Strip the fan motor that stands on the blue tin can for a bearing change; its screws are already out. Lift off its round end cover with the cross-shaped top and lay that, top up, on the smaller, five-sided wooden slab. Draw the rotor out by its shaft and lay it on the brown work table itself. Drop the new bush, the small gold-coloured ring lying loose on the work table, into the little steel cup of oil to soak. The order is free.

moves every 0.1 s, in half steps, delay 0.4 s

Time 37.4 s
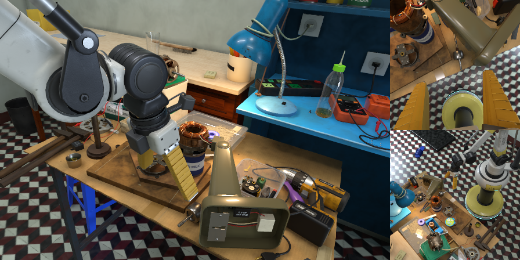C530 R487597354517597519574500433111e413470289

hold
hold
hold
hold
hold
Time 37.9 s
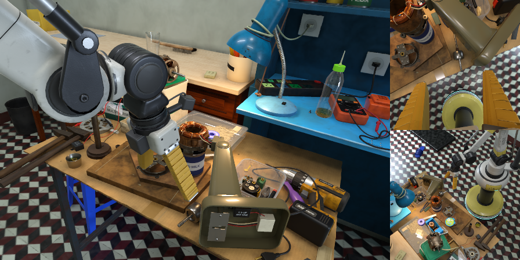C530 R487597354517597519574500433111e413470289

done
